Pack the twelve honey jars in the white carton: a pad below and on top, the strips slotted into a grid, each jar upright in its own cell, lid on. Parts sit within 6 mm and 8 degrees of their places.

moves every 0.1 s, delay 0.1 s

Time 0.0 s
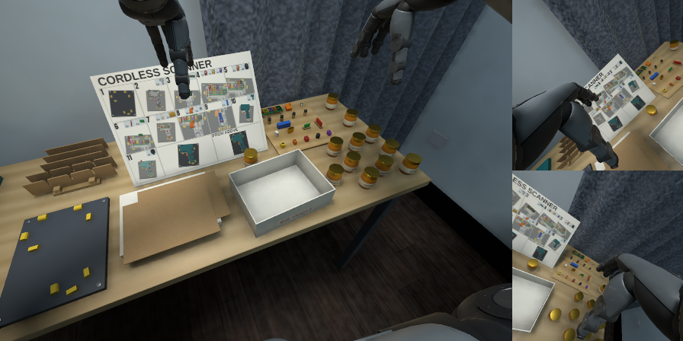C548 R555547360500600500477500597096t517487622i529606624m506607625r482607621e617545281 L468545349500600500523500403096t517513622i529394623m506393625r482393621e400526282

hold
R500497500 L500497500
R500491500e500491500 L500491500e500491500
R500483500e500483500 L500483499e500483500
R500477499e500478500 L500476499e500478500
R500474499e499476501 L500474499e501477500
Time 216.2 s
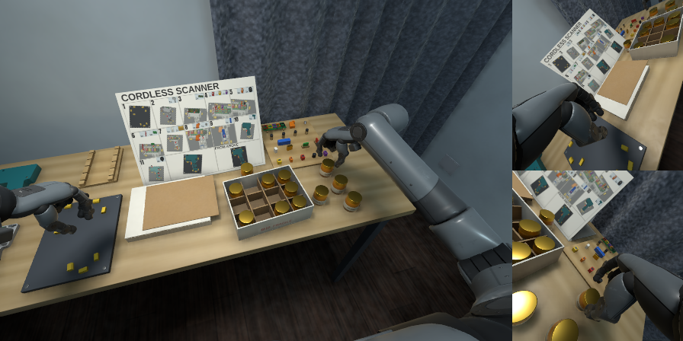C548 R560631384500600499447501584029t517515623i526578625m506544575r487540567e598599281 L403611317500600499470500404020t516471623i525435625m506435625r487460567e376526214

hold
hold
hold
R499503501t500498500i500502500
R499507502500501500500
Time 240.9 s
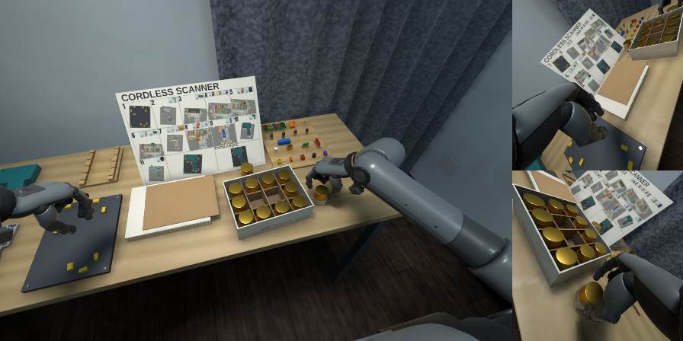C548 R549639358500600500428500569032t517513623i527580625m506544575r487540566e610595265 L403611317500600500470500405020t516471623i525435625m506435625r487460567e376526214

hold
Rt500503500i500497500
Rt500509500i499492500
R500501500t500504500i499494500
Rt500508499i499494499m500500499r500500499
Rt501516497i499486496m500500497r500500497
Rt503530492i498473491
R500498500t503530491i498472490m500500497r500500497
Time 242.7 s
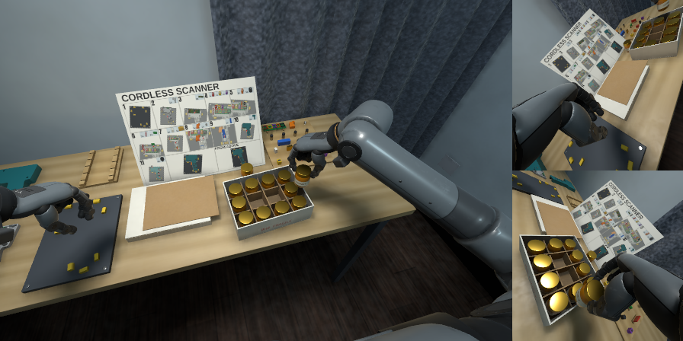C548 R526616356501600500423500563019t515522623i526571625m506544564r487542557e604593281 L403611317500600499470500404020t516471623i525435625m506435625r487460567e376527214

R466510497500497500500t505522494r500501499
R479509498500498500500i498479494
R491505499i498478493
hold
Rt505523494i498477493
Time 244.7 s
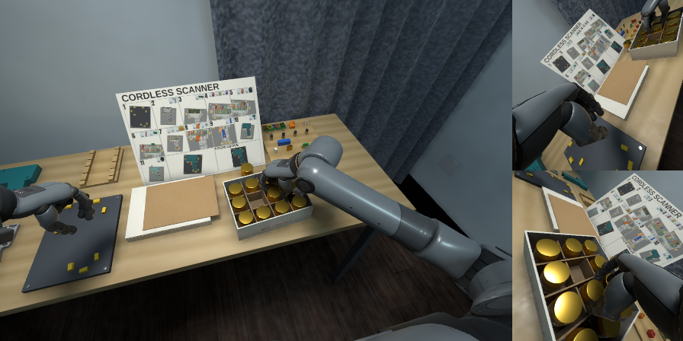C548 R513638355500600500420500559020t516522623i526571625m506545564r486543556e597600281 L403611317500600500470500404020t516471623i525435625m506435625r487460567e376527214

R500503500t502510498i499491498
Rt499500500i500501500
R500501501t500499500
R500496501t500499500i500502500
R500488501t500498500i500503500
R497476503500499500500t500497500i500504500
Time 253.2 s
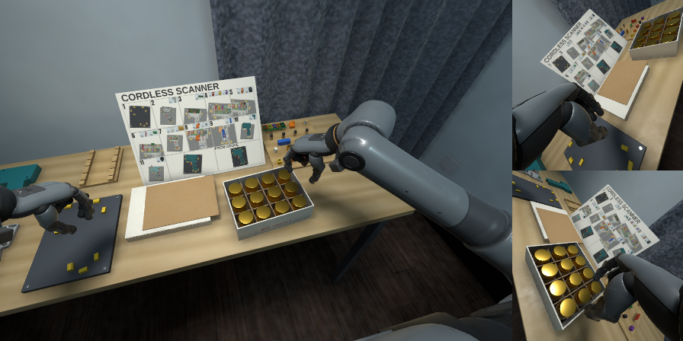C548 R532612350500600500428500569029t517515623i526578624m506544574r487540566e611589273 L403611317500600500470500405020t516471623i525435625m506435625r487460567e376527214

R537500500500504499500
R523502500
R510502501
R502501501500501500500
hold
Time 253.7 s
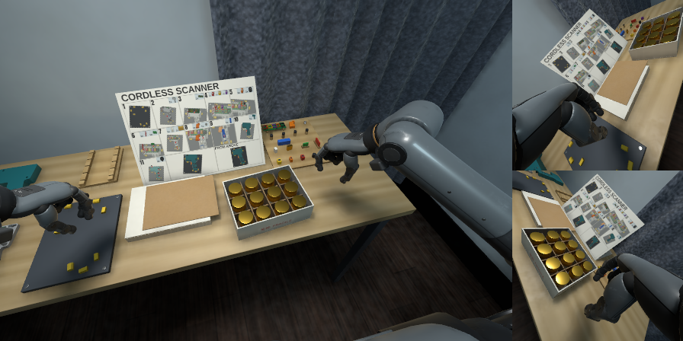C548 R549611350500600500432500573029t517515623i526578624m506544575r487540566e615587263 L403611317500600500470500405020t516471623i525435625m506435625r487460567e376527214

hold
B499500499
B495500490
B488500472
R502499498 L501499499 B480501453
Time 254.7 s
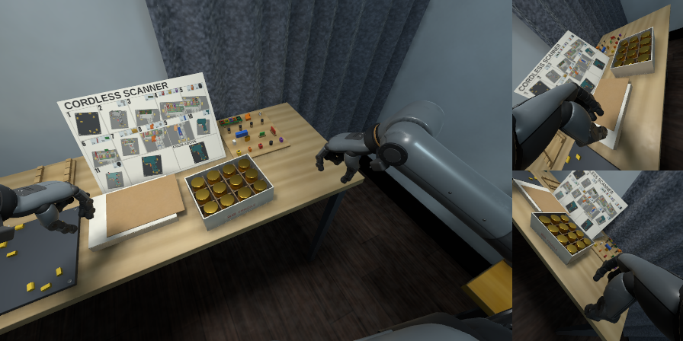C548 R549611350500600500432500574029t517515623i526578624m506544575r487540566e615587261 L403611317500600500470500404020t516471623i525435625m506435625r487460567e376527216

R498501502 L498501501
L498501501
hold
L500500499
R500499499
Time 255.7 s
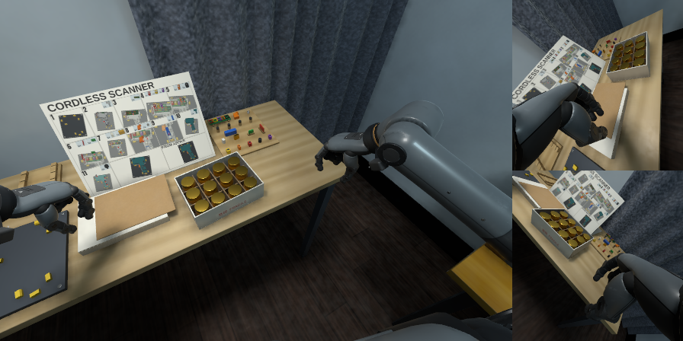C548 R549611350500600500432500574029t517515623i526578624m506544575r487540566e615587262 L403611317500600501472501404021t517472623i525434625m506434625r487460567e376527214

L515507513509490498500
L518509515511488498500i500498500
L521510516512488499500
L523510517512488499500e490545509
L523509518513487500500e492559509
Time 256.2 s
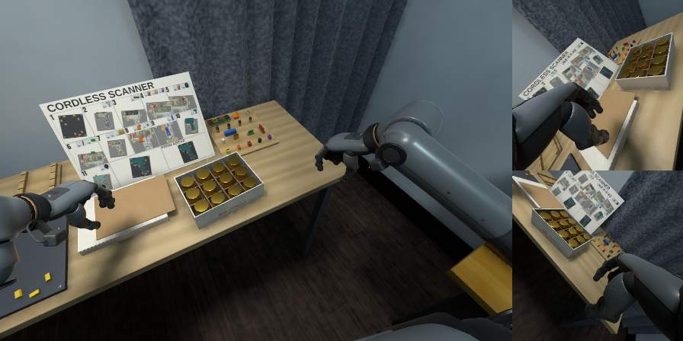C548 R549611350500600500432500574029t517515623i526578624m506544575r487540566e615587263 L413616325501598519492519402034t517478623i526428625m506428625r487460567e372543218

R499500500 L522510517513486501500e497565510
L522512516513487501500e504567513
L523514516513487502500e511568516
L523514516513487503500
L523515516513487503500
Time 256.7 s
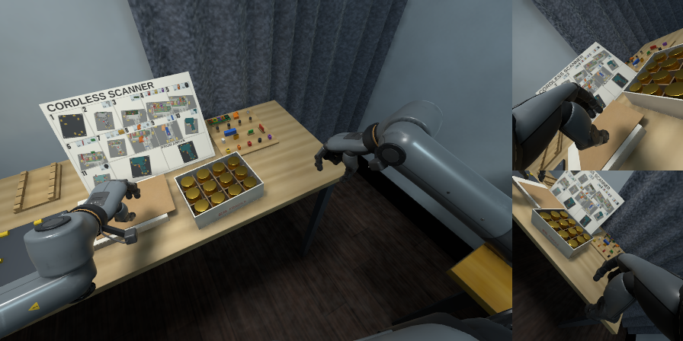C548 R549611350500600500432500574029t517515623i526578624m506544575r487540566e615587263 L423621334494592539514539409034t517478623i526428625m506428625r487460567e373572224

L522518515512487503500
L520519513512488504500
L518520512511489505500
L513517509509491504500
L508511505506494503500
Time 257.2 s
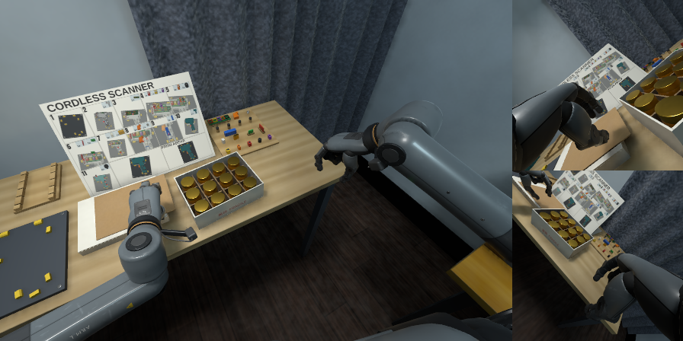C548 R549611350500600500432500574029t517515623i526578624m506544575r487540566e615587263 L434632343475579555532561428034t517478623i526428625m506428625r487460567e391603235

L504506502503497501500
hold
hold
L502506499500499500500
L504514499e505504503
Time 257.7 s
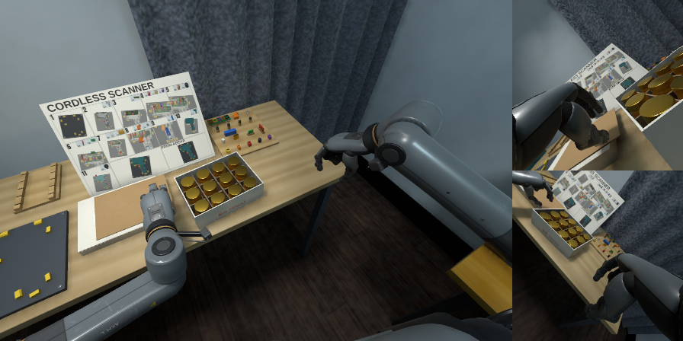C548 R549611350500600500432500574029t517515623i526578624m506544575r487540566e615587263 L435634344471577558535564432034t517478623i526428625m506428625r487460567e394606236

L505518500500499500500e506504504
L503519501
L500516502
L497512505
L495506508
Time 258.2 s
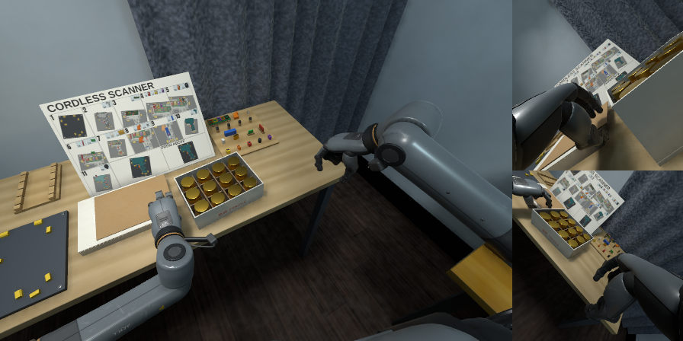C548 R549611350500600500432500574029t517515623i526578624m506544575r487540566e615587263 L436644345470577557536564432034t517478623i526428625m506428625r487460567e397608238

L495502510
L495501509
L496501508
L497501505
hold
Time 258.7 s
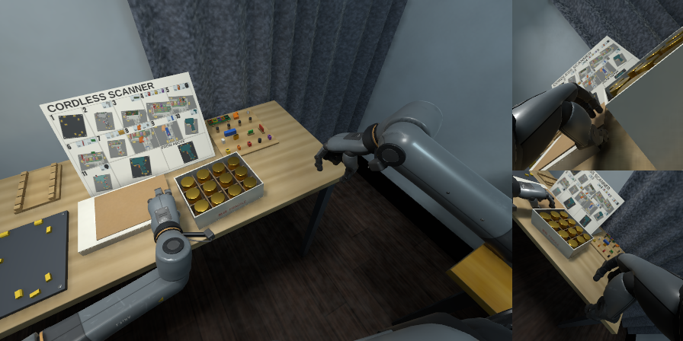C548 R549611350500600500432500574029t517515623i526578624m506544575r487540566e615587263 L434645349470577557536564432033t517477623i526428625m506428625r487460567e397607240

Lt501502501
hold
L500500500t500499501i500504500m500503500
L500499500t500495500i499506500m500505500
Lt500495500i499506500m500505500
L500498500t500494500i499507500m500505500
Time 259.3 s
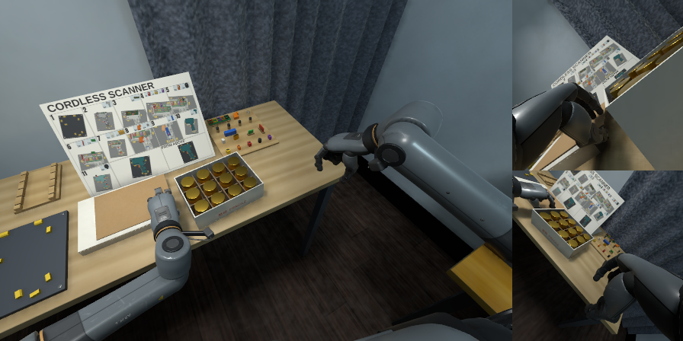C548 R549611350500600500432500574029t517515623i526578624m506544575r487540566e615587263 L434644349471577557536564432024t517474624i525433625m506432625r487460567e397607240

Lt500495500i499507500m500505500
Lt500500499i500502500m500505500
Lt500496499i500504499m500502499
Lt501489497i500506498m500504498r500500498
Lt502483495i499508497m500506497r500500497
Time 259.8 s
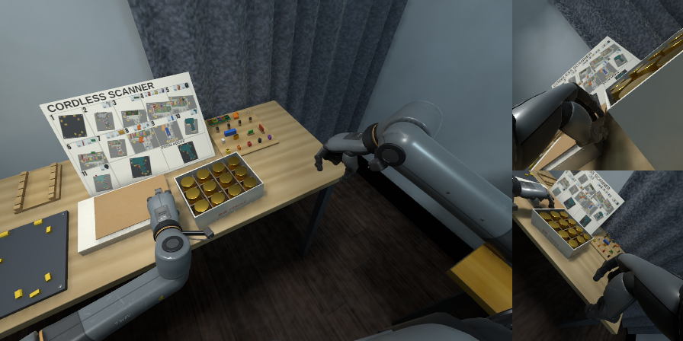C548 R549611350500600500432500574029t517515623i526578624m506544575r487540566e615587263 L434644349470576557536564432019t517472624i525437625m506435625r487460566e397607240

Lt502482495i499509497m500507497r500500497
Lt501485496m500508497r500500497
L499499501499500500500r500500497
L499496501500500500500t501488497i499510497m500508497r500500497
L499492501501500500500
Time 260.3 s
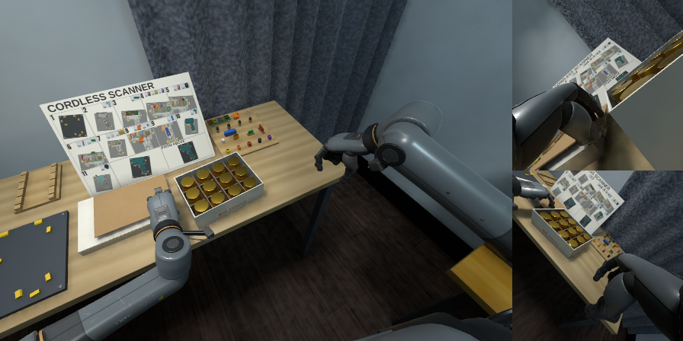C548 R549611350500600500432500574029t517515623i526578624m506544575r487540566e615587263 L434642349469575559535566433013t517467622i525438625m506436624r487460561e397607240

L498489502502501501500r500500497
L498485503503501502500e494495503
L498483503505500503500e495495504
L497480504505500503500i499508497m500504499r500499499e496495503
L497475506505500502500r500499499e496495504
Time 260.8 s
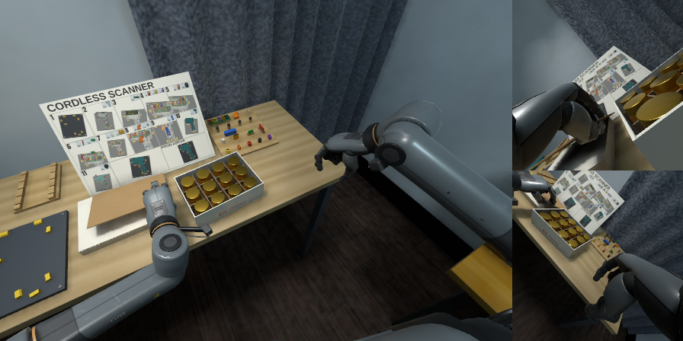C548 R549611350500600500432500574029t517515623i526578624m506544575r487540566e615587263 L433633351467569564531572439002t517461621i524442624m506442622r487460558e395605241

L496471507504500502500t500494498m500502500r500499499e495494505
L496470507503500502500r500499499e495493505
L497476506502500501500r500499499
L498485504i500506499m500502500r500499499
L499493501t501495499m500503499
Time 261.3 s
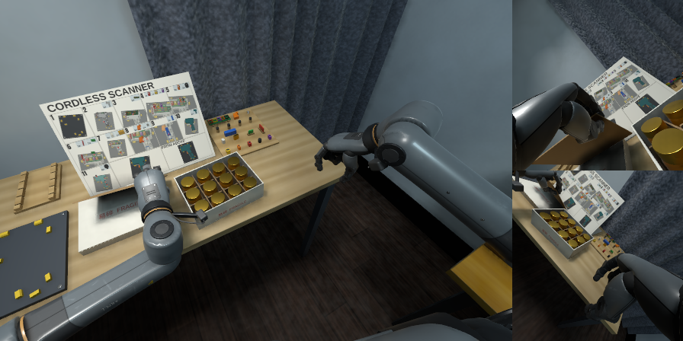C548 R549611350500600500432500574029t517515623i526578624m506544575r487540566e615587263 L431620354465565568529576442000t517460621i524444623m506442623r487458557e392602243

L500497500501500500500r500499500
Lt501494499i500506498m500504499
Li500507498
R501500500 L501500500t501493498
R506500499 L505496501500499501500t501492497i499508497m500504498
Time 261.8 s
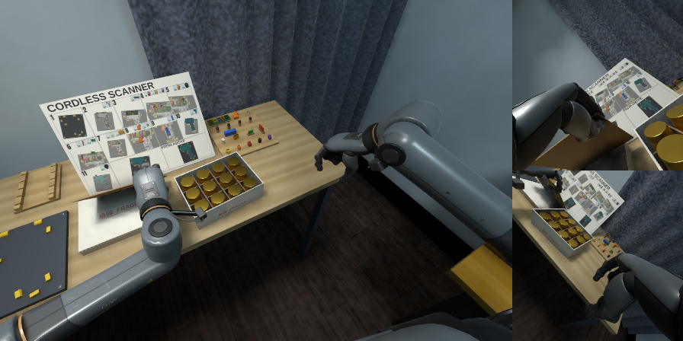C548 R549611350500600500432500574029t517515623i526578624m506544575r487540566e615587263 L431619354465564568529577443000t517460622i524445624m506444623r486457557e392602243

R512499497 L512491502501499501500m500505498
R523499494 L525484503503498501500
R533500491 L536479505504497502500t501492498e524511525
R538500490 L545478506504496503500e531511532
R537500491 L549481506504496503500e537511533
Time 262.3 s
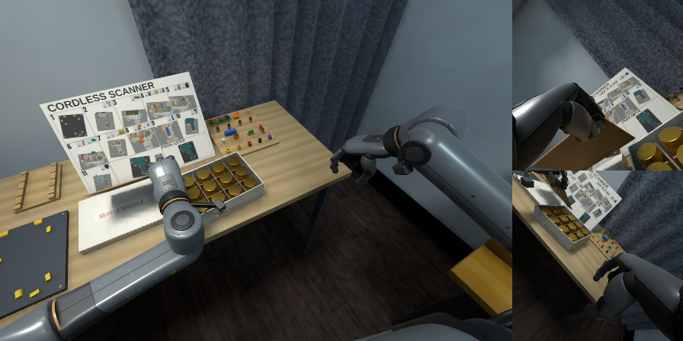C548 R560611347500600501432500574029t517515623i526578624m506544575r487540566e616587256 L444612356461560570530580448000t517460622i524446624m506444623r486457557e399606250

R527500494 L551484507504497503500e541509531
R515500497 L550487507504497503500e543505529
R506499498 L550491507504496503500t501491497i499508497e546502528
L551495507504496503500e548500525
R500500500 L552500507504497503500e550497521
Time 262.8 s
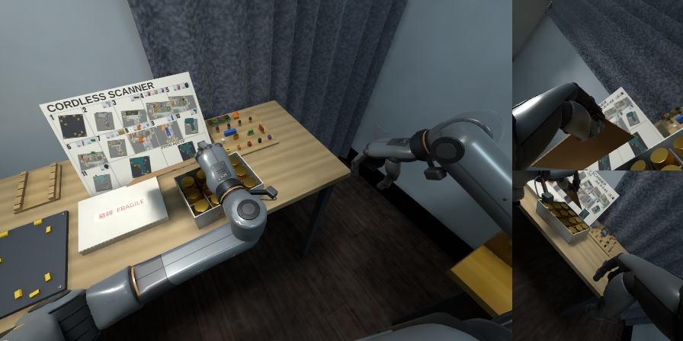C548 R571611345500600500432500574029t517515623i526578624m506544575r487540566e617587248 L474605360451552570529585457000t517460622i524445624m506444623r486457557e428609269

L551504507504497503500e551495517
L548508507504497503500e550492515
L543511506504497502500e545486516
L530510504503498502500e532484514
L517508502501499501500e519488509
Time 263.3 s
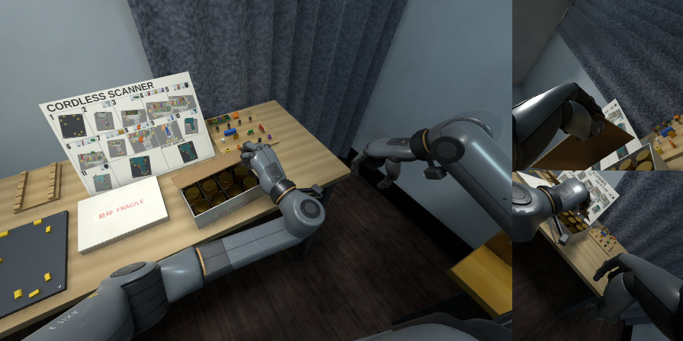C548 R571611345500600500432500574029t517515623i526578624m506544575r487540566e616587248 L498609363445544571527590465000t517460622i524445624m506444623r486457557e452603278

L507505501500499500500e509494504
hold
hold
hold
L499503498498502499500
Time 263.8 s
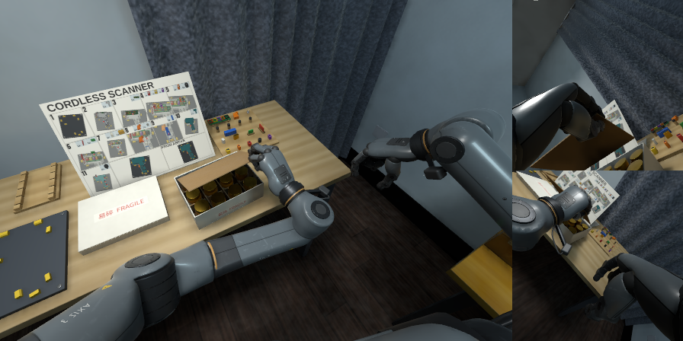C548 R571611345500600500432500574029t517515623i526578624m506544575r487540566e617587248 L500610364444544570527590465000t517460622i524445624m506444623r486457557e455602279

L499508496496503498500e491501500
L499514495496502498500e493499502
L500518495497502498500e495498503
L502520495e500499502
L504521494e504498501
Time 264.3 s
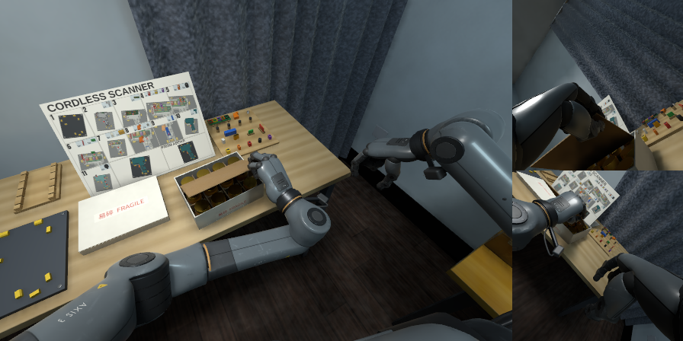C548 R571611345500600500432500574029t517515623i526578624m506544575r487540566e617587248 L500618361449550570528587459000t517460622i524445624m506444623r486457557e452602279

L504522493e507499500
L504522493e508499499
L504522494e509500498
L503521495e510502496
L502518496e509504495
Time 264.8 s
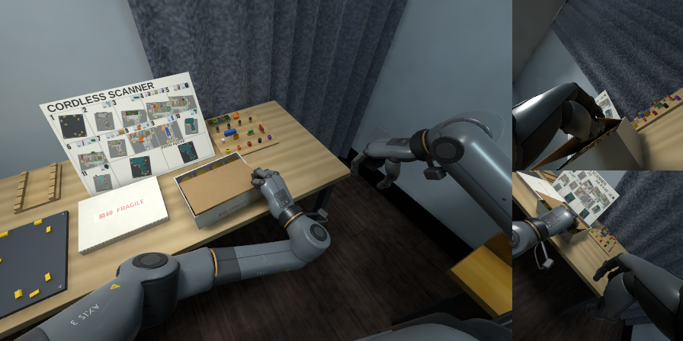C548 R571611345500600500432500574029t517515623i526578624m506544575r487540566e617587248 L503630358448550570528587459000t516461623i524445624m506445623r486457557e457602278

L502514497
R500500500 L501511499
L500507501
hold
hold
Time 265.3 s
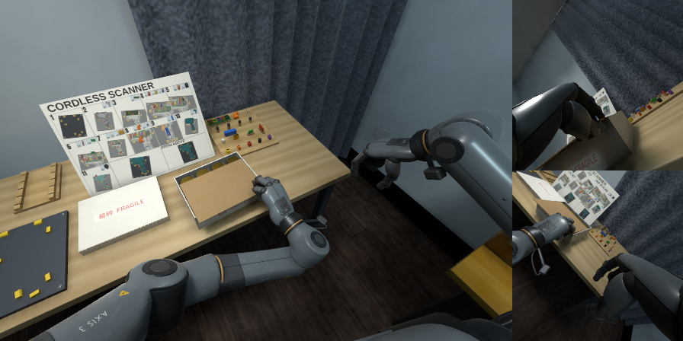C548 R571611345500600500432500574029t517515623i526578624m506544575r487540566e617587248 L503635357448549570528587459002t517463623i524445624m506444623r486457557e459603276

hold
Lt500494498i500505498m500502499
Lt500501500i500501500m500501500
Li500499500m500499500
Lt500501500i500498500m500498500
Lt500502500i500498500m500497500
Lt500503500i500497500m500497500
Lt500509500i501489500m500491501r500501504
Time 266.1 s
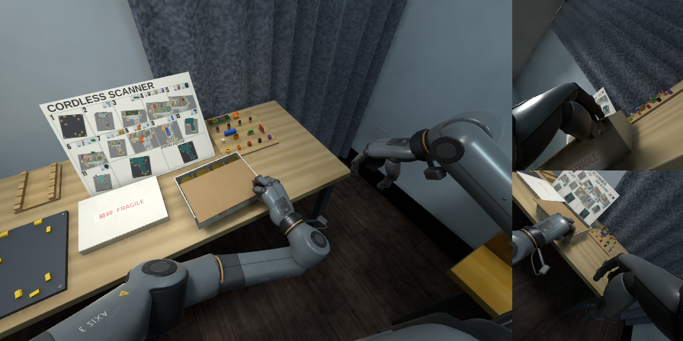C548 R571611345500600500432500574029t517515623i526578624m506544575r487540566e617587248 L503635357449550570528587459007t516465623i525442625m506441623r486457557e459603276

Lt500513500i502483499m500486501r500501505
Li501487500r500501505
Lt500507500i501494500r500501505
Lr500501505
Li500501500r500501504
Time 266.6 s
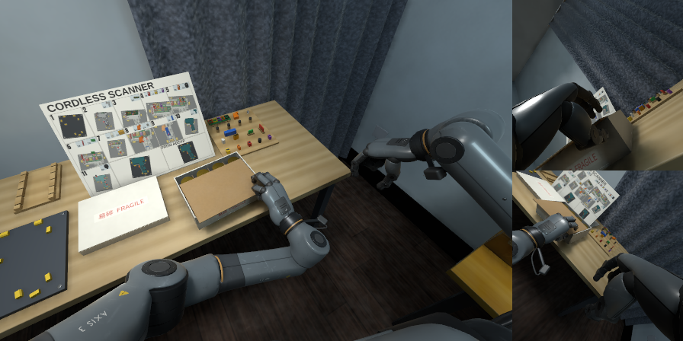C548 R571611345500600500432500574029t517515623i526578624m506544575r487540566e617587248 L503635357449550570528586459035t516478623i526426624m506427624r487459563e459603276

hold
L500500499
L499500497499500500500
L497500494497500499500
L495500491495501498500
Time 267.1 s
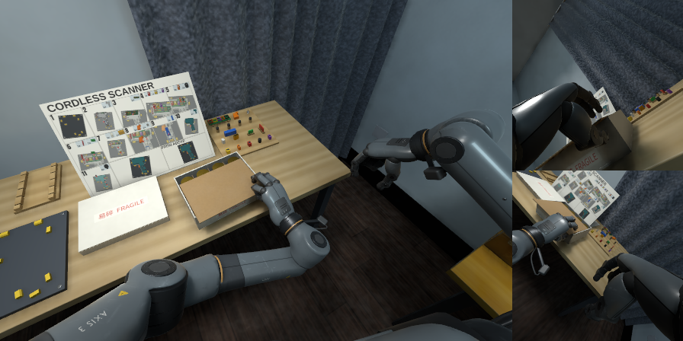C548 R571611345500600500432500574029t517515623i526578624m506544575r487540566e617587248 L503635356449551569529586458036t516479623i526427624m506427624r487460566e457603276

L494500488494501498500
L493500486493501498500
L493500486493501497500
L494500486493501497500
L494500486493501497500e486508492
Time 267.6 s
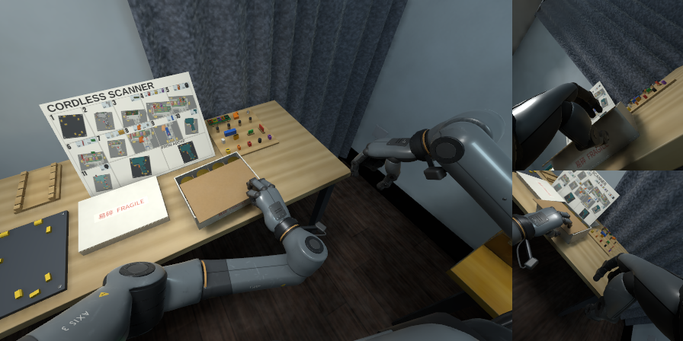C548 R571611345500600500432500574029t517515623i526578624m506544575r487540566e617587248 L500635349453562563531579447036t516479623i526427624m506427624r487460566e447606276

L494499487493500498500e488510489
L494500487493500498500
L494500486493501497500
L493500487493501497500
L495501487495501498500
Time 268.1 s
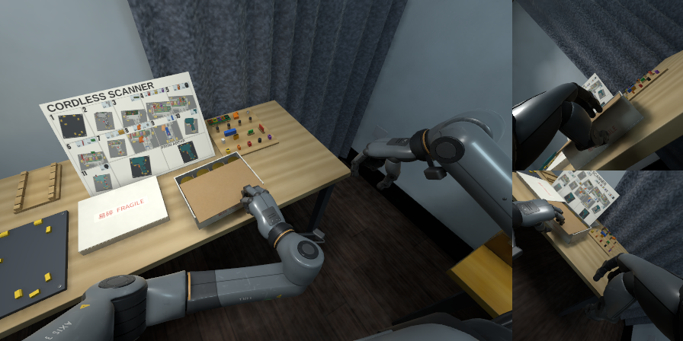C548 R571611345500600500432500574029t517515623i526578624m506544575r487540566e617587248 L497635342457571556534570437036t516479623i526427624m506427624r487460566e441609272

L499503487496501499500
L502505490e501507490
L502507495e505508489
L500507500e503505493
L496504507
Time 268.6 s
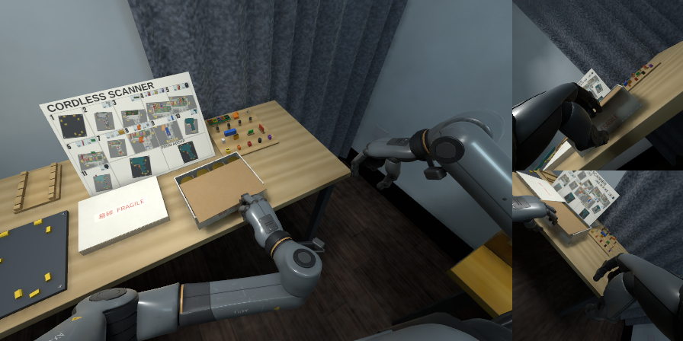C548 R571611345500600500432500574029t517515623i526578624m506544575r487540566e617587248 L496638337459575552534565433036t516479623i526427624m506427624r487460566e439613267

L493502511
L491501513
L492500512
L493499511
L494498509
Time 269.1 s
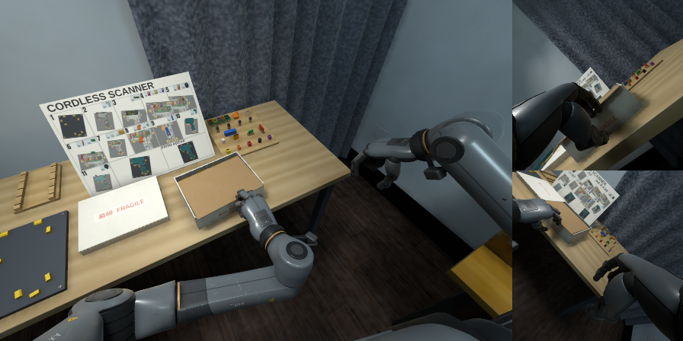C548 R571611345500600500432500574029t517515623i526578624m506544575r487540566e617587248 L492639343459575552535565433036t516479623i526427624m506427624r487460566e437612268

L495499507
L496499506
L496500506m500497501
L496501505i500496501m500495502
Li500495501
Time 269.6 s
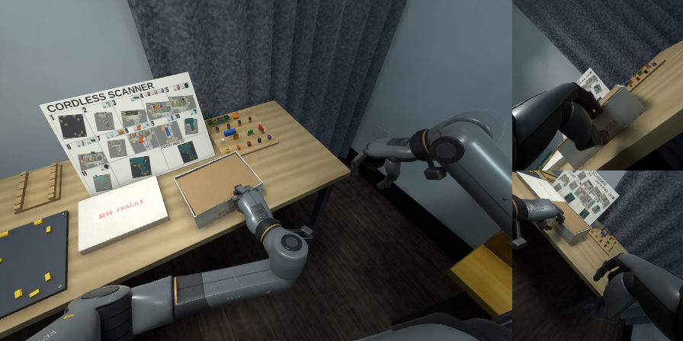C548 R571611345500600500432500574029t517515623i526578624m506544575r487540566e616587248 L491638346459575552534566433032t516479623i526430624m506430623r487460566e436611269

L497501502i501494501m500494502
L497501502m500494502
Li501494501m500493502
hold
Li501494501m500493502
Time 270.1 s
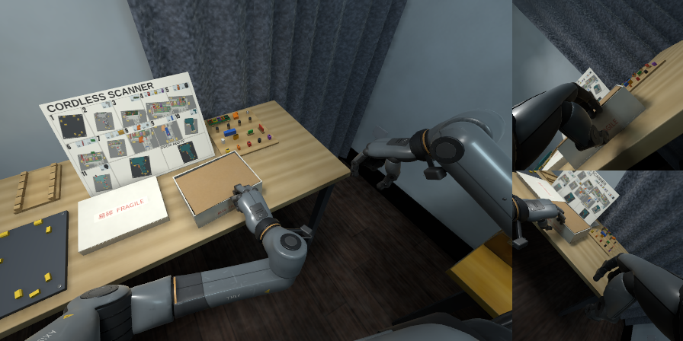C548 R571611345500600500432500574029t517515623i526578624m506544575r487540566e616587248 L491638346459575552534566433035t516479623i526428625m506428624r487460566e436611269

hold
L498499501
L498497502
L498495501
L500493498
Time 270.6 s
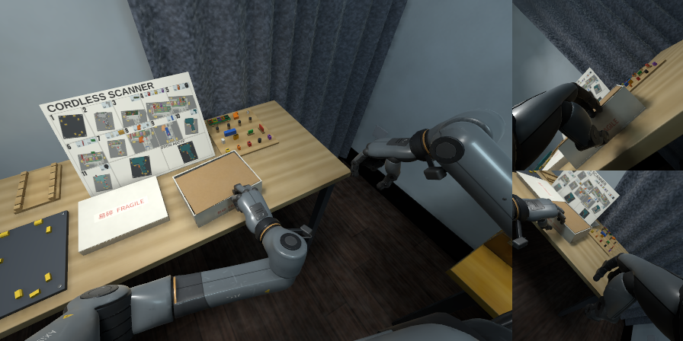C548 R571611345500600500432500574029t517515623i526578624m506544575r487540566e616587248 L490637346459575552534566433037t516479623i526427625m506426625r487460566e436611269

L502495495m500497500
L505500492i500501500m500502499
R501500499 L507504491i500504499m500504498
L505506494m500504499
L501507499
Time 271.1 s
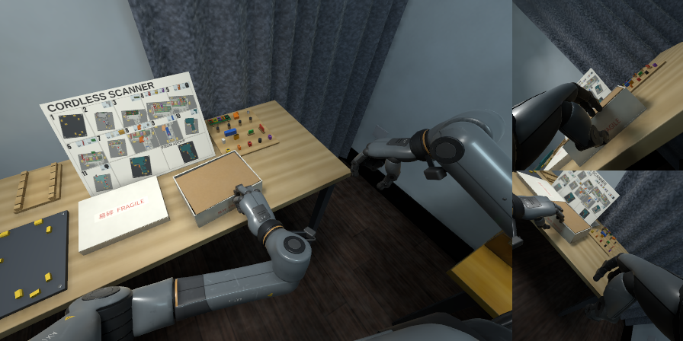C548 R571611345500600500432500574029t517515623i526578624m506544575r487540566e617587248 L493637343459575552535566433038t516479623i526426625m506425625r487460566e437612268

L497504504e498498503
L495501507
L495500507
L496499506
L497499504
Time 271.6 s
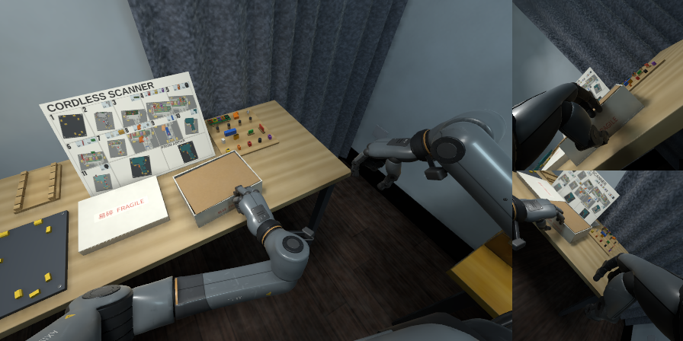C548 R571611345500600500432500574029t517515623i526578624m506544575r487540566e617587248 L491639345459575552535565433036t516479623i526427624m506427625r487460566e436611269

L498500503
hold
R499500501
hold
hold
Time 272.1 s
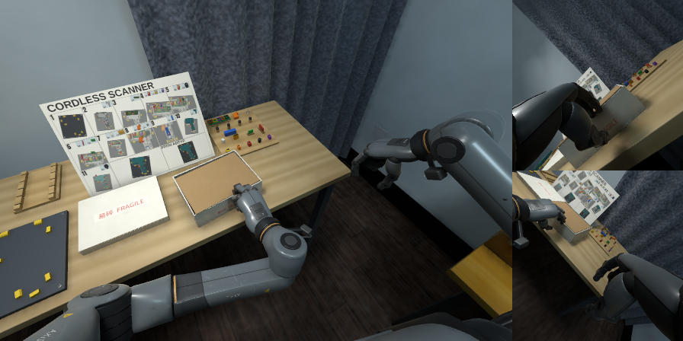C548 R571611345500600500432500574029t517515623i526578624m506544575r487540566e617587248 L490638346459575552534566433035t516479623i526427624m506428624r487460566e436611269

L499498501i500499501
L499496500
L500494498m500498501
L502493496m500499500
L505497493i500499500
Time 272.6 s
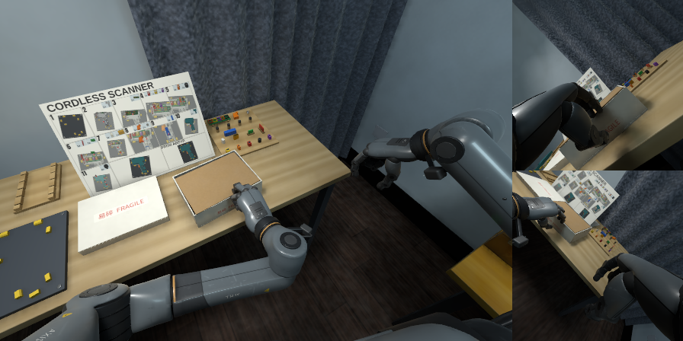C548 R571611345500600500432500574029t517515623i526578624m506544575r487540566e617587248 L490637346459575552534566433036t516479623i526427625m506427625r487460566e436611269

L506503491m500501500
L504506493
L502507497
L498505502
L496502506
